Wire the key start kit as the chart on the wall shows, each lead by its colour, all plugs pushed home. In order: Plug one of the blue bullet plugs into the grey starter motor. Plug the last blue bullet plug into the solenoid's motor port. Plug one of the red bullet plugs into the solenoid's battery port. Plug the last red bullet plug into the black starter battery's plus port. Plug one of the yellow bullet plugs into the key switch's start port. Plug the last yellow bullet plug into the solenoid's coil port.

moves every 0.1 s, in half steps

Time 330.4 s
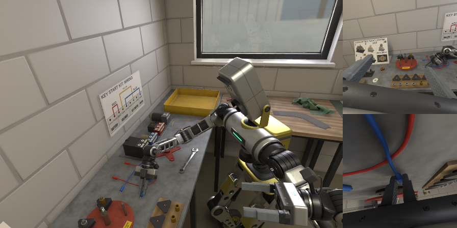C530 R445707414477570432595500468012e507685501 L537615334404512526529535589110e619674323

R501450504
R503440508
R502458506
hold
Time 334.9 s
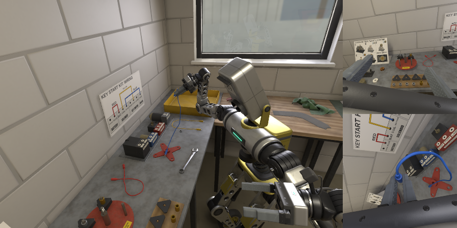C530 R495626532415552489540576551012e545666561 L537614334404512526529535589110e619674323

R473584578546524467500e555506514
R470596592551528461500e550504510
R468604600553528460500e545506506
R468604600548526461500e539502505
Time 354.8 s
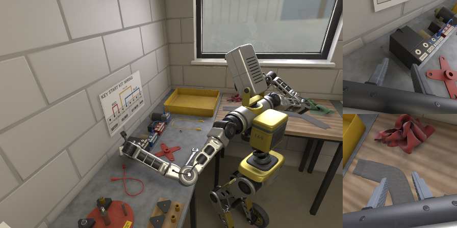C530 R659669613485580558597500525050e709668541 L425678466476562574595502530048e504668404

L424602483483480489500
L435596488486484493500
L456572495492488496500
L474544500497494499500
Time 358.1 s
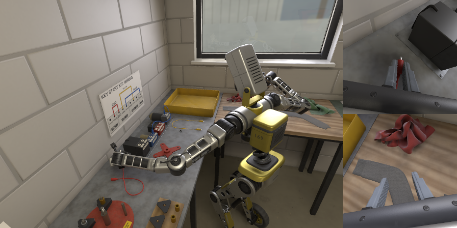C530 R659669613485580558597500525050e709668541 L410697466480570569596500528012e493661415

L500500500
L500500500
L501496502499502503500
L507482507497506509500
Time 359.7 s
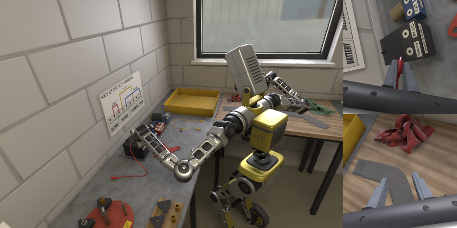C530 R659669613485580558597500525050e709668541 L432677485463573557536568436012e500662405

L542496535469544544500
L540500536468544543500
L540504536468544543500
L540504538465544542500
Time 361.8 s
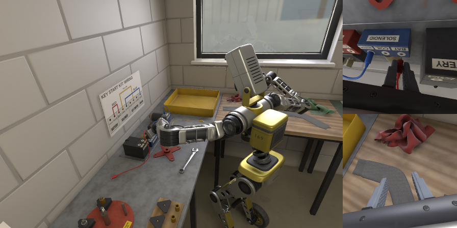C530 R659669613485580558597500525050e709668541 L445691515447572545436500424012e487627424

L500516500
L502518499
L500520500
L500524500
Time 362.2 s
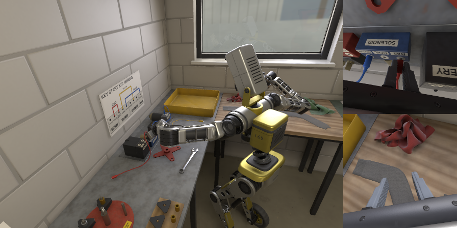C530 R659669613485580558597500525050e709668541 L445694515446572545436500423012e486628425

L500528500
L500528500
L499518498
L499508498
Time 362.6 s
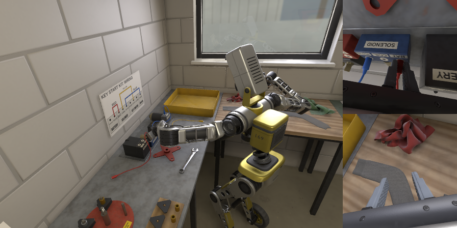C530 R659670613485580558597500525050e709668541 L445695515446571545436500423012e486628426

L500498500
L500496500
hold
hold
L500496500500500500514
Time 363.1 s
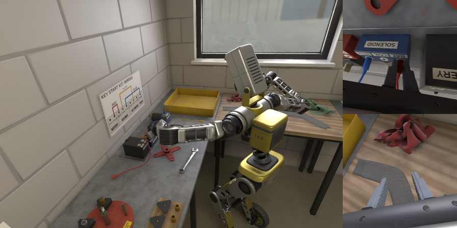C530 R659669613485580557597500525050e709668541 L445695515447573544436500423012e486627426

L500496500500500500511
hold
hold
L507492493
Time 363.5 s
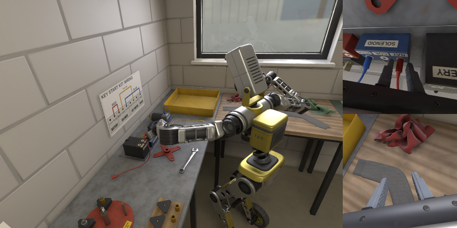C530 R659669613485580558597500525050e709668541 L445695516447573544436500423023e486627426

L524474482
L542456470506490494500
L557446460514470486500
L555452456521452477500
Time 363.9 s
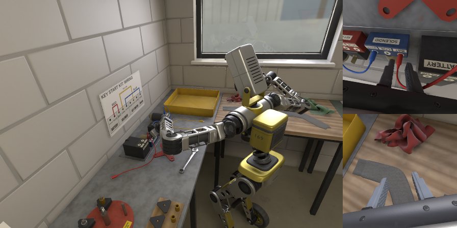C530 R659669613485580558597500525050e709668541 L453686510447573543443507418023e490634416

L539468457523440473500
L513486458526434471505
L489496454528432474500
L472500454529432476503
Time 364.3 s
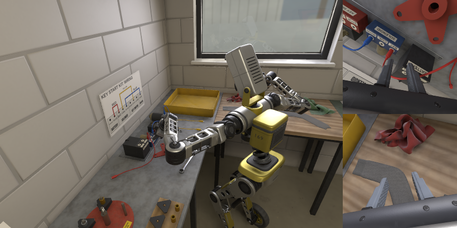C530 R659669613485580557597500525050e709668541 L457682502445577533482528406028e492641411

L466500455529432478500
L462500458530432480500
L462502458529430483500
L461502459529430486504
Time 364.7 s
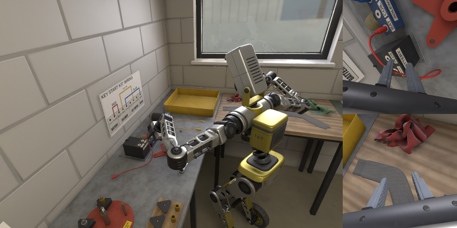C530 R659669613485580557597500525050e709668541 L450682492443579523534547419026e494645409

L462500460531430489500
L462500460531430492500
L462502460532430493500
L460502462531430496504
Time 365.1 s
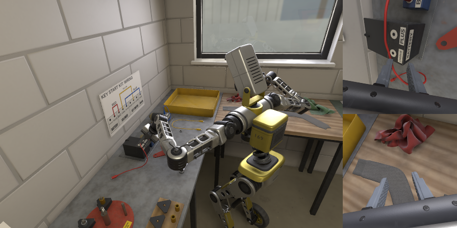C530 R659669613485580558597500525050e709668541 L442682484441580510571557458030e494646409

L460502462532428498500
L460500462532430501500
L460502462533430502500
L463504462532430505504
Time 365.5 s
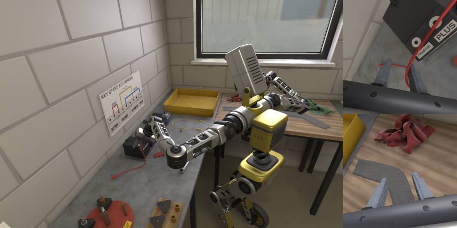C530 R659669613485580558597500525050e709668541 L433683476440580499579559513034e493643410

L461502463532430508500
L461504463533432510500
L460506462535432513500
L462508460534432516504e494488509
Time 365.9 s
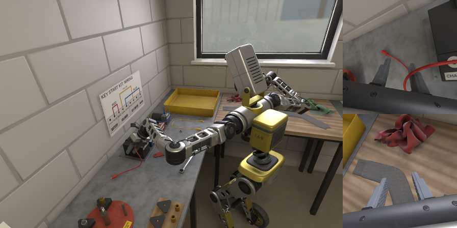C530 R659669613485580558597500525050e709668541 L424684467439578486551552568038e492639411

L461508463533432517500e492486510
L462510465532432520500
L462512465534434523500
L462514465534434526504
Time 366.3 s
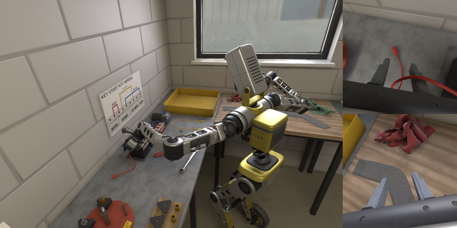C530 R659669613485580558597500525050e709668541 L417686460439575475510539592042e490636414

L464518464534436526500
L462528465533440528500
L459540463530444528500
L465542468524456522500
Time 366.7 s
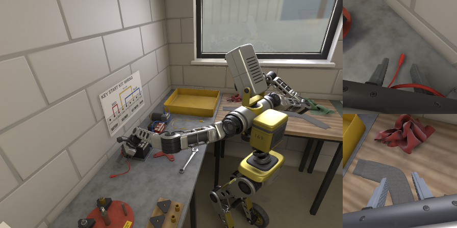C530 R659669613485580558597500525050e709668541 L407692451438570463457509590046e488633420

L475538480515476512500
L488526489506490506504
L495512496
hold
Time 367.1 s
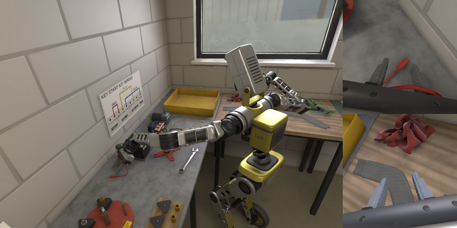C530 R659669613485580558597500525050e709668541 L404698448439569461446500584047e486632424

L500500500
L500500500500500500504
L500500500500500500497
hold
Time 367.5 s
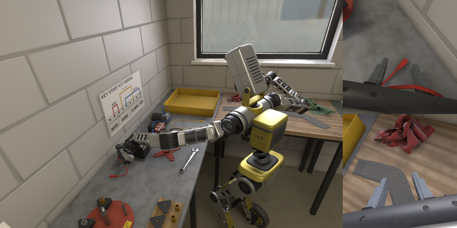C530 R659669613485580558597500525050e709668541 L404698448439568461447500585048e486632424

hold
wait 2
L501500497
hold
hold
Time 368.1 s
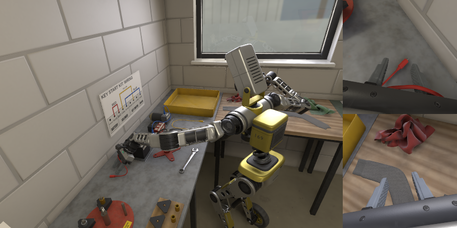C530 R659669613485580558597500525050e709668541 L404698448439568461447500585048e486632424

L500502500
hold
L500500500500502500500
L498500501501512497500
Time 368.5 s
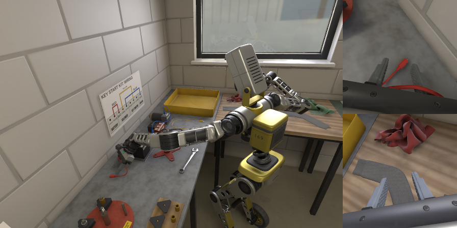C530 R659669613485580557597500525050e709668541 L404698448438568461447500585048e486632424

L497502502502526496500
L495502503504544495500
L494502506503556498500
L496502508501560502500
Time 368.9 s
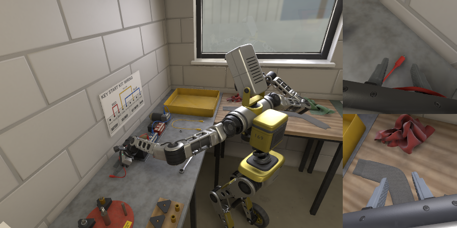C530 R659669613485580558597500525050e709668541 L403698449431571485479500598048e492641412

L496500508499556506500
L492498498499538506500
L490498488501518504500
hold
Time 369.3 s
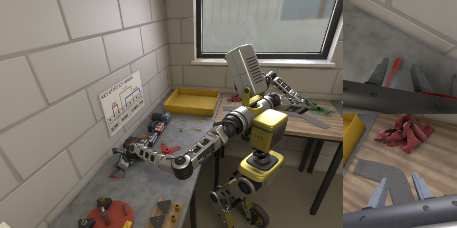C530 R659669613485580557597500525050e709668541 L401698449427569502502500600048e499654404

L498502497
hold
hold
L497504499500510500496
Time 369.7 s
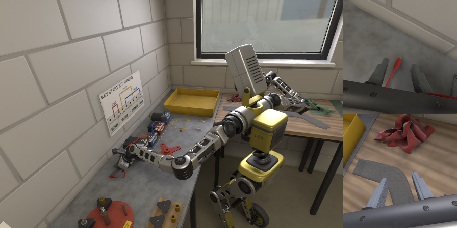C530 R659669613485580558597500525050e709668541 L401698448427568503503499600048e499655404

L492506498499518498500
L491510497499524498500
L490508499498528501500
L491508497499526503500
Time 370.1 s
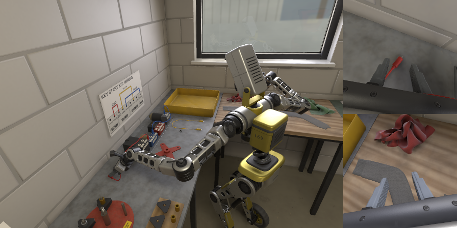C530 R659669613485580558597500525050e709668541 L399700448429569515521500598044e500656403

L491508497501522502488
L491516501
L492524503500504500495e490484507
L491528504e485474510
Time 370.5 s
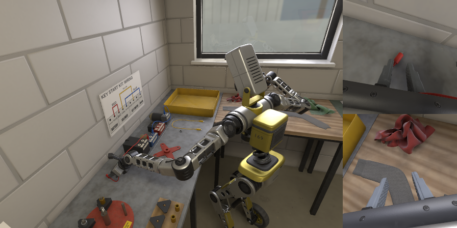C530 R659669613485580558597500525050e709668541 L397703448430568521529500596027e499655403

L489534502e481472515
L493526500
L497516499
hold
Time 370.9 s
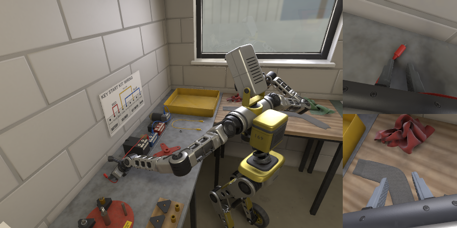C530 R659669613485580558597500525050e709668541 L396708448430568521529500596027e497651406

hold
hold
L502506499500500500490
L502506499500500500490
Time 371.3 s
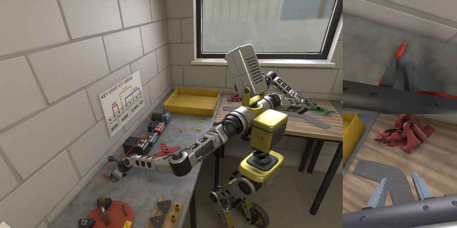C530 R659669613485580558597500525050e709668541 L396708448429567520529501596017e497651406

L502506499501500497491
L502506499501500497491
L502506499501500497495
hold
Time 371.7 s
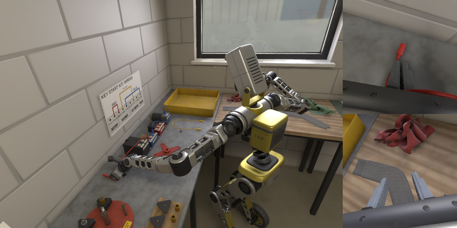C530 R659669613485580558597500525050e709668541 L396707448429568521529501596003e497651406

hold
hold
L503500501
L503486501
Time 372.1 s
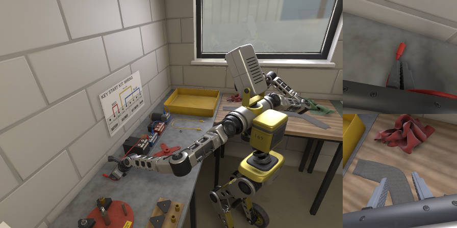C530 R659669613485580557597500525050e709668541 L396707448430568520528501596003e497651405

L503466501
L504442499
L506446498
L503470498
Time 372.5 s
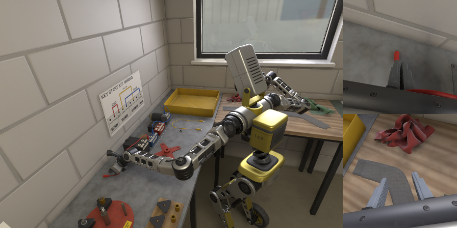C530 R659669613485580558597500525050e709668541 L397697448430568521529500596003e499655403

hold
hold
hold
hold
L500500500500500500533
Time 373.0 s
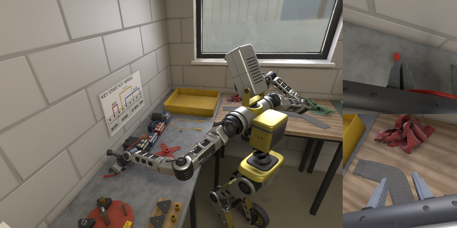C530 R659669613485580558597500525050e709668541 L397697448430568521529500596003e499655403

hold
hold
hold
L503496501
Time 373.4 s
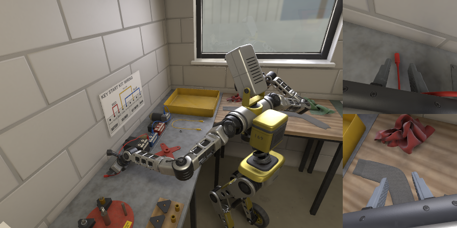C530 R659669613485580558597500525050e709668541 L397697448430568521528500596036e499655403

L509488499498500494500
L518476495497500488500
L526464495495500482500
L530460495495500477500
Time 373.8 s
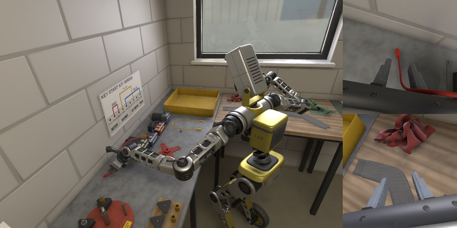C530 R659669613485580558597500525050e709668541 L401691447437576519528500596036e500655403

L531458496493500476500
L533460495493500476500
L530462495493500478500
L526468495493500483500
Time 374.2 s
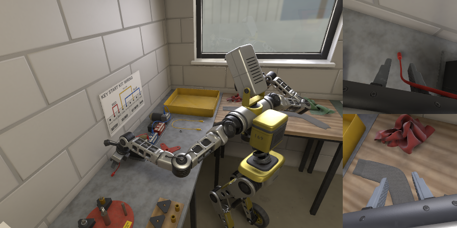C530 R659669613485580558597500525050e709668541 L408683446450586515529500596036e498652404

L518476498497500488500
L509486499
L503496498
hold
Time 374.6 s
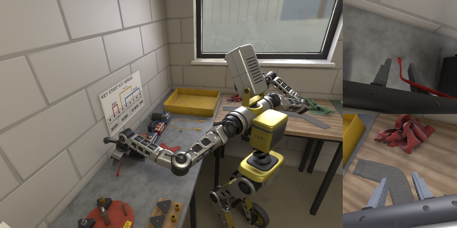C530 R659669613485580558597500525050e709668541 L410680446454587514529500596036e497650405

hold
hold
L507502500496512498508
L514504500493524493500
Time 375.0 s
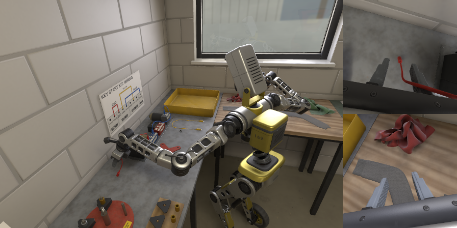C530 R659669613485580558597500525050e709668541 L410681446455588514532501595044e497650405

L519506500492540491500
L522508500491552489500
L524510501491558489500
L524508501492558491500
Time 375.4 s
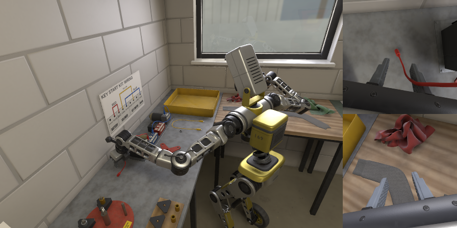C530 R659669613485580558597500525050e709668541 L415682446467592522562503578044e497650405

L524508501494560492500
L524510501497560492500
L524512501501560494500
L523512499502560496500
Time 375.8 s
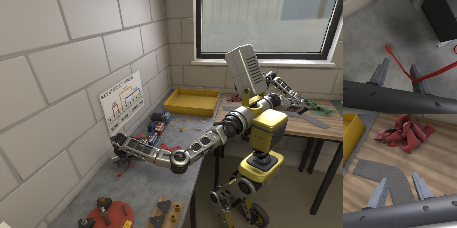C530 R659669613485580558597500525050e709668541 L421685446486594532592500539044e496648406

L522510500506560498500
L520510501509560499500
L520512501509556499500
L519512500510550501500
